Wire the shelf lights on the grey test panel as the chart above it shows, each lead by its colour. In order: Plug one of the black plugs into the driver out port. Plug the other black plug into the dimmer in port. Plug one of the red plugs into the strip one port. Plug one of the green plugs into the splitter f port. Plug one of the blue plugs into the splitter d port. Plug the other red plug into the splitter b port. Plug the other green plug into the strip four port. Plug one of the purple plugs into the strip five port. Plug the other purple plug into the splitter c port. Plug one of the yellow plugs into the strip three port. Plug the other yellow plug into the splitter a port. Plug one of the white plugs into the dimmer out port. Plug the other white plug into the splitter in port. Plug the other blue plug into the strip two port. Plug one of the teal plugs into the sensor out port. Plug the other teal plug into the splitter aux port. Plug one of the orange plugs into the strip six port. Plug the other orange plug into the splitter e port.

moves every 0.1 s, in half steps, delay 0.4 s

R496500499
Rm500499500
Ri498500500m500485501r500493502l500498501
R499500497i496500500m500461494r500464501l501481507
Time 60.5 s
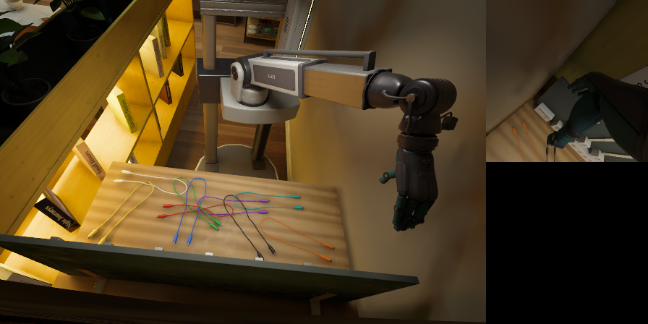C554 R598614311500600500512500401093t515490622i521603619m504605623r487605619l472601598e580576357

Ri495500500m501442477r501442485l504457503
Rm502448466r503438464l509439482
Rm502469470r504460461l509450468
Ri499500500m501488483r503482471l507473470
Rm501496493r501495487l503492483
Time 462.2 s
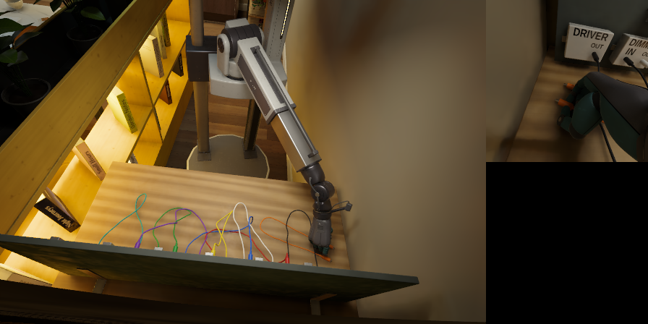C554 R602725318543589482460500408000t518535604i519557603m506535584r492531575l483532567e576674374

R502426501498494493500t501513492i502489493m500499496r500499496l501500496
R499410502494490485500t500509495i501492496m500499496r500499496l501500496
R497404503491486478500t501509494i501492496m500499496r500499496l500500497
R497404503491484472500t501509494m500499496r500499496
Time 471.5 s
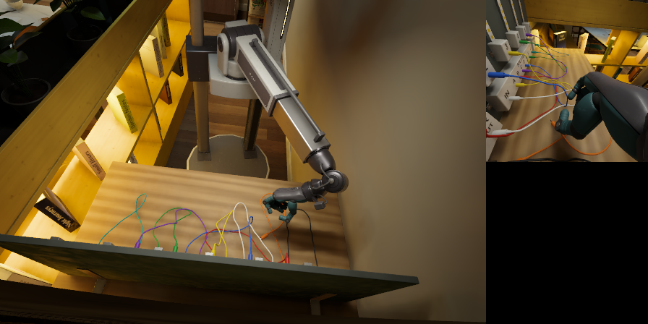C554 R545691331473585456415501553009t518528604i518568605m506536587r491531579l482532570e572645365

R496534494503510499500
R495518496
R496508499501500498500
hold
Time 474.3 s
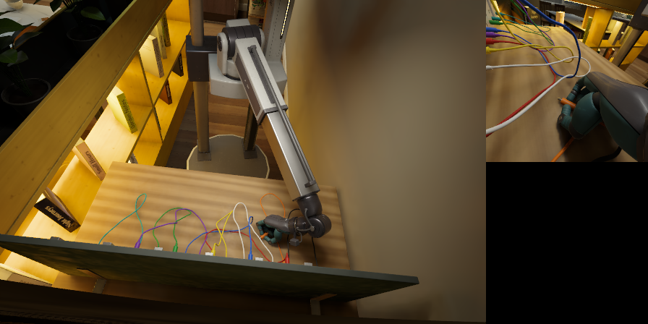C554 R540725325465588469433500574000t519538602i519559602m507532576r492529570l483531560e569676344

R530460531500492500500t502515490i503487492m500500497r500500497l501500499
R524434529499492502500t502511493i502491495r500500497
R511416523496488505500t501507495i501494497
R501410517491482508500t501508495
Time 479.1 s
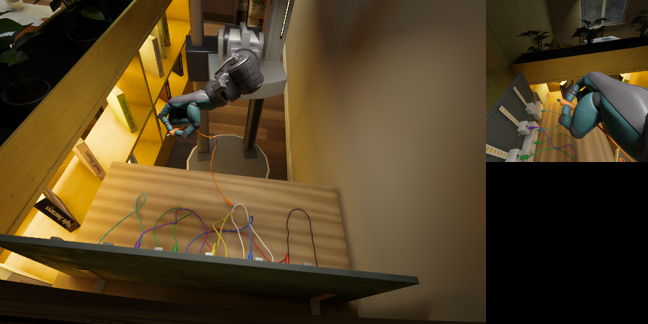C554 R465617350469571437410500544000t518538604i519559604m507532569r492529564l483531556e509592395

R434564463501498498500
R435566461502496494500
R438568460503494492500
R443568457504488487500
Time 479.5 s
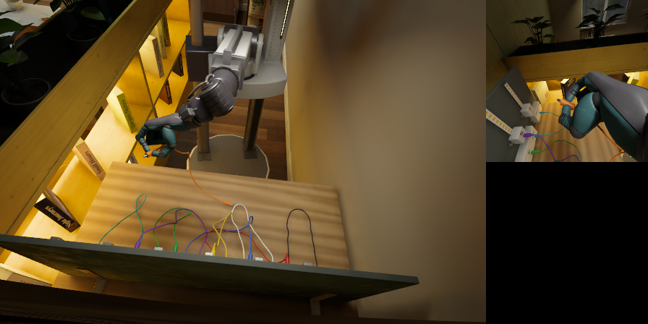C554 R450631343470573439410500544000t518538604i519559604m507532569r492529564l483531556e496602389

R447568457506482483500t504519485
R450568456506480481500
R451568456509478480500
R453568457509478480500
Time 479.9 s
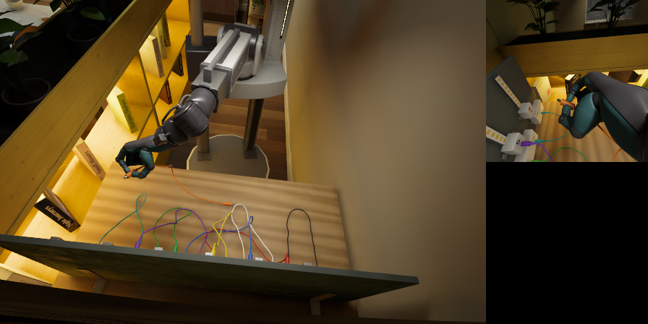C554 R437645335475575439409503541000t518538604i519559604m507532569r492529564l483531556e483612382

R457570460509478480500
R458574463510478482500
R459574465510480484500
R465574467510482484500
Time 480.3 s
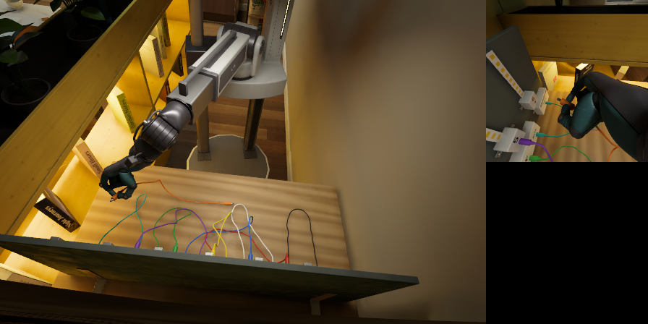C554 R426660326496581441405515527000t519538604i519559604m507532569r492529564l483531556e467619375

R471564467506486487500
R481546464504490493500
R488530466503494497500
R494516473t502518486i502486492
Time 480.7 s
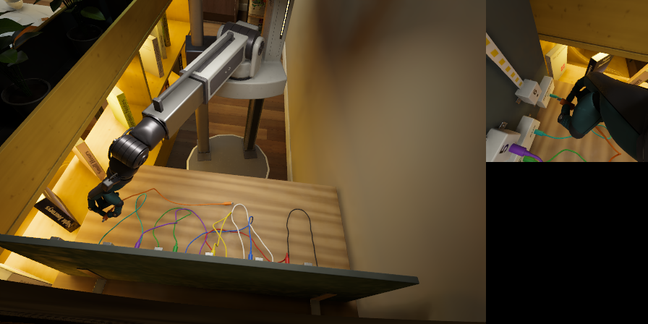C554 R418676318515584448404526513000t519538604i519559604m507532569r492529564l483531556e450627368

R499506483t502514490i501491495l501500500
R501500492500500500500t501510493i500494498
R501500498i500494497
Rl500500501
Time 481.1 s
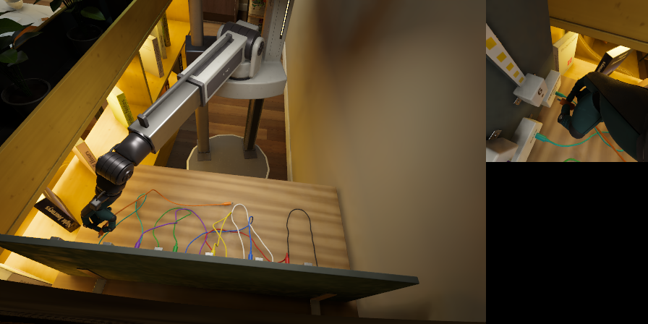C554 R414685311523584452405531508000t519538604i519559604m507532569r492529564l483531556e441635360

Ri501492496
hold
hold
R503500499
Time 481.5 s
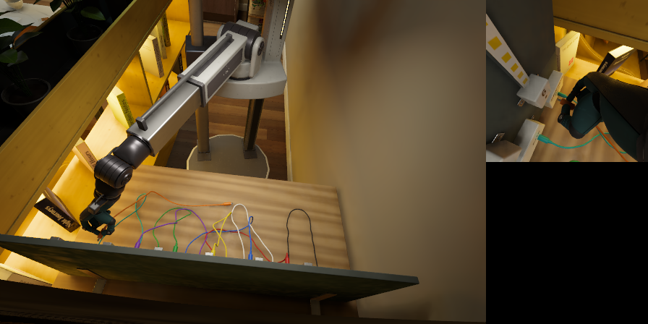C554 R414685310523584452405531507000t519539603i518560605m507532569r492529564l483531556e441635358

R504500499
hold
hold
hold
R501496490496492499500i502491495
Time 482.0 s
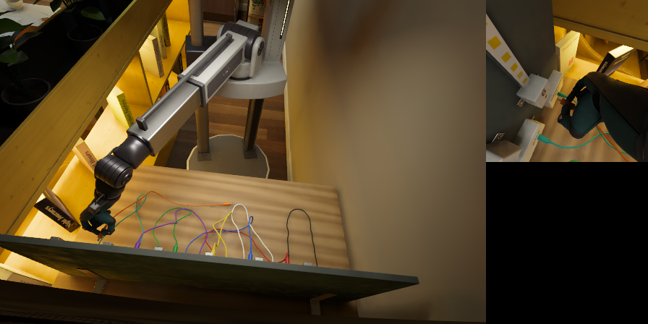C554 R414685310523584452405531508000t519538603i518561605m507532569r492529564l483531556e441635358

R502494482492486499500t501511493i502490494
R501496479493488502500
R502498482496492501500
R502498482
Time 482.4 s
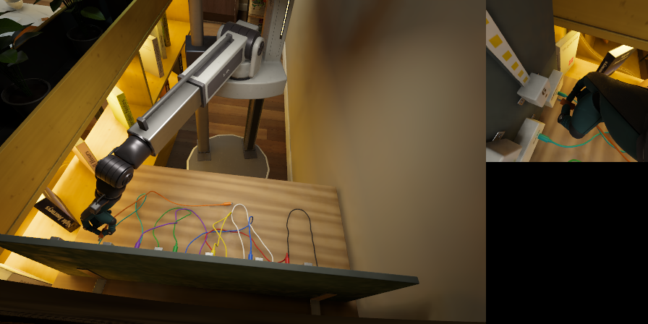C554 R415686310523584452405531508000t519538603i518561605m507532569r492529564l483531556e441635358

R499500483
R501500485
R500500487
R501500490t502513492i502488493
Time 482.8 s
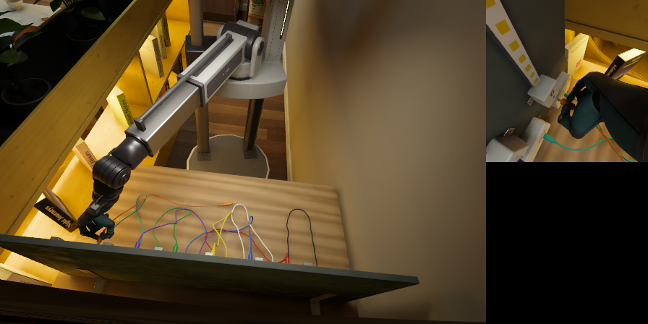C554 R415685306528582450405531498000t519538603i519560604m507532569r492529564l483531556e439636357

Rt503515490i503486492
Rt503517488i504485490
Rt503519487i504483489
Rt504523482i505479484m500500501
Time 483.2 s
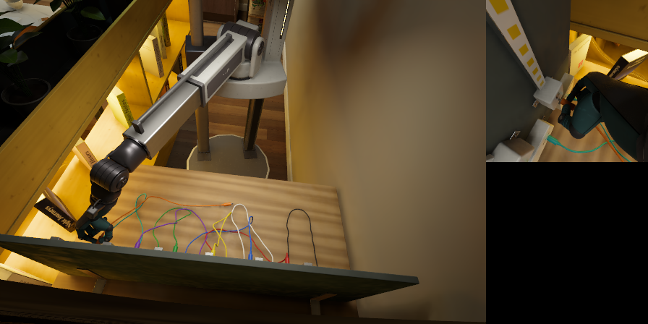C554 R414684304528582450405531498000t518538603i519560604m507532569r492529564l483531556e439636355

Rt504526479i506477482
Rt505526478
R503500492
R502500488t505526477
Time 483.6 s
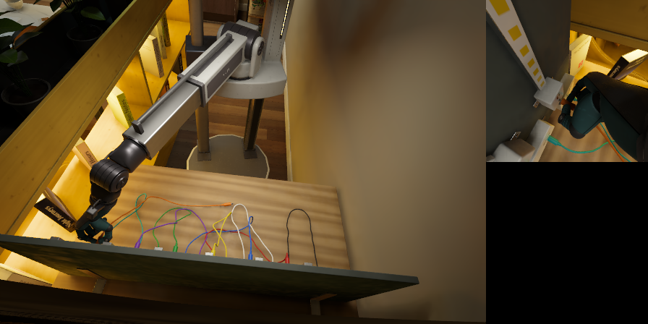C554 R414684303528582450405531498000t518538603i519559603m507532569r492529564l483531556e439636355

R503500486
R503500486
hold
hold
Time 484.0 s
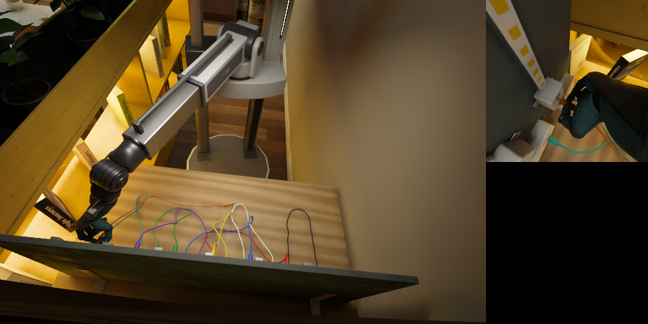C554 R414684303528582450405531498000t518539604i519559603m507532570r492529564l483531556e439636355

hold
hold
R504502487
R505504485
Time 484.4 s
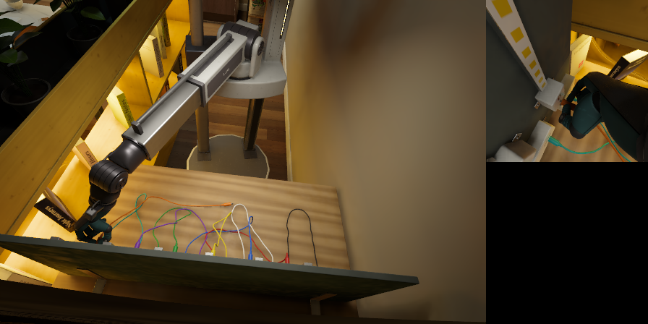C554 R414684303528582450405531498000t518539604i519559603m507532570r492529564l483531556e438636354

R506504483t504525479i506477481
R506504483500498500500
R504504480
hold
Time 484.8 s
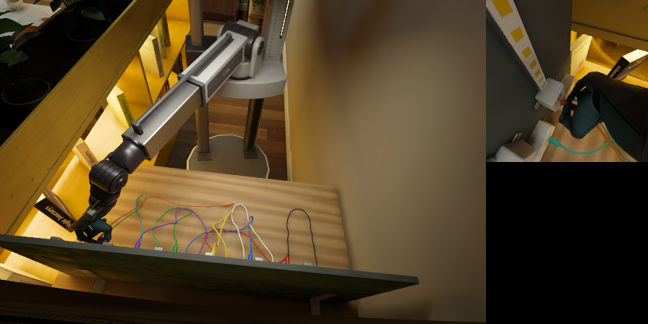C554 R414684303528582449405531498000t517539604i519559603m507532570r492529564l483531556e439636354

R506502481
hold
R508504484
R507504485
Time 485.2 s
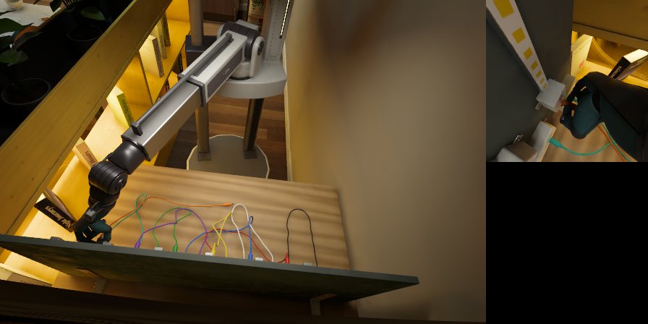C554 R414685302528582449405531498000t516539604i519559603m507532570r492529564l483531556e438636353

R508504490
R508504496
R508504501
R508502503
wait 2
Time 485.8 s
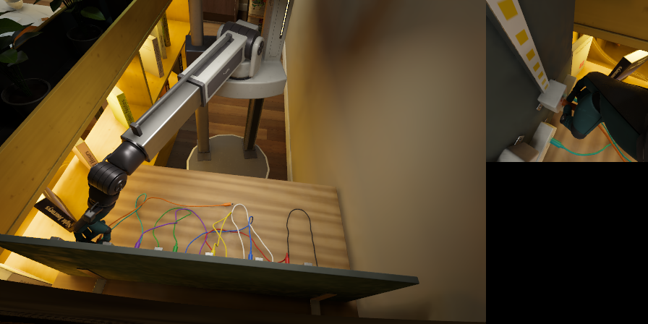C554 R414684301528582449405531498000t516539604i519559603m507532570r492529564l483531556e438636352

Rt503520485i504482487
Rt501508495i501493496r500500499
Rt500499500i500501500r500500499
Rr499500500
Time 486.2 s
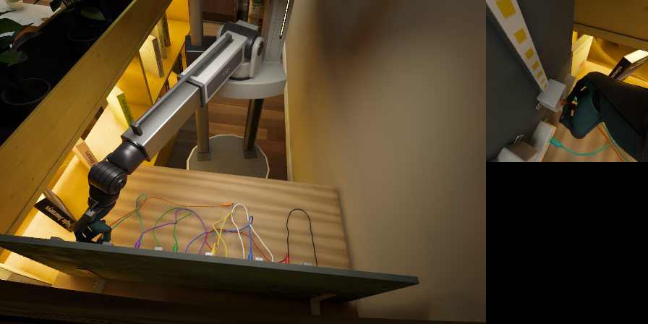C554 R414684302528582449405531498000t517539604i519559603m507532570r492529564l483531556e438636353

Rt500499500r499500500
Rt500499500i500499500r500500499
Rt500496500i500501500r501500500
Rt500491500i499506501m500501505r500500503l500500504
Rt500492501i498508502m500502510r499501506l500500505
Ri498507502m500503512l500501510
Rt500498500i499502501m499503510r499502509l500501506
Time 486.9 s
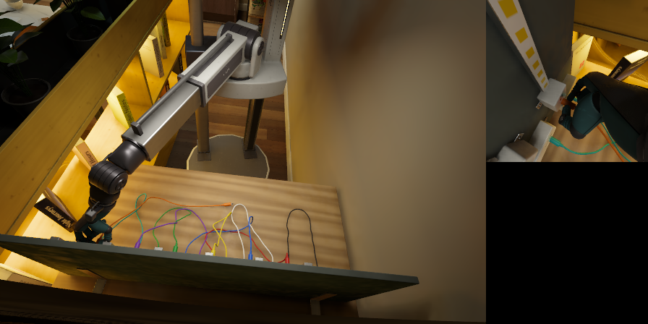C554 R414684302528582450405531497000t517537604i519562603m507532570r492529564l483531556e438636353

R500492506i500498500m499502507
R502482513500496500500m500501503r500500505l500500505
R513472525499486502500m500501503r500501503l500501506
R530468537501476504500
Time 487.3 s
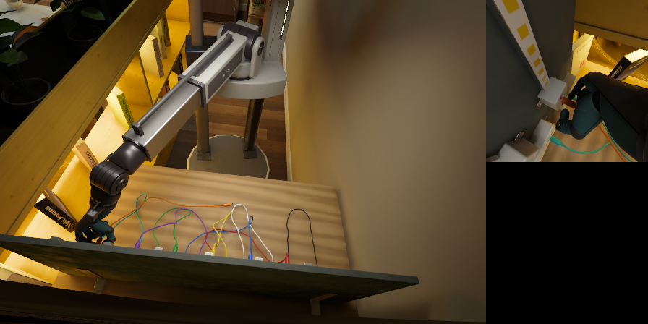C554 R415685302528582450405531497007t517529605i517570605m507534581r492530570l482531563e439636353

R554470548500466506500l500501502
R572474550499458508500l500501501
R581480548499452510500
R583484547499450510500
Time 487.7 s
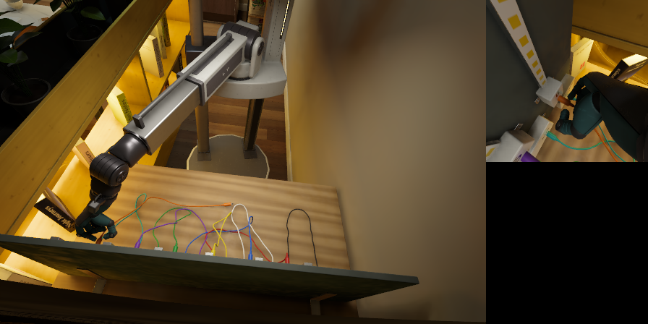C554 R417680306531582451405530490008t517529604i518567605m506536586r492531577l482531569e439633357

R585488548497450508500
R585490548496450507500
R585492548496448507500
R587496548496448507500
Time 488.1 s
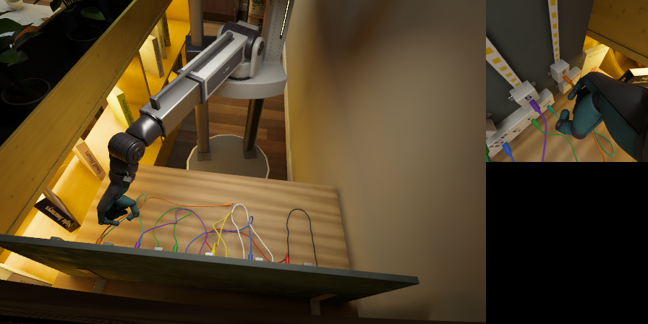C554 R433675318539584462411523460007t517529604i518567605m506536587r491532578l482532570e447629371

R587502548494448504500
R585508548494448504500
R585520548494450504500
R585532548492450504500
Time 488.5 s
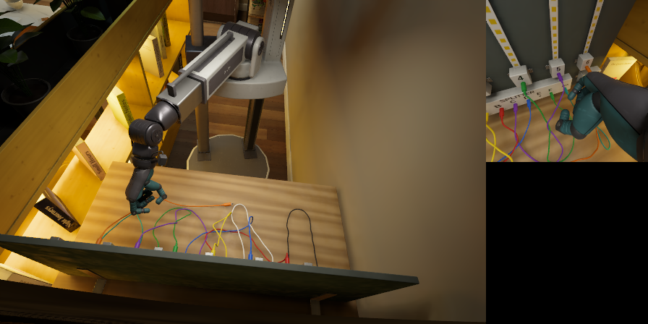C554 R452673329545586476431516429007t517529604i518567605m506536587r491532578l482532570e456627384

R580546544493452502500
R573562541494454500500
R566578537496458501500
R559588532496464501500
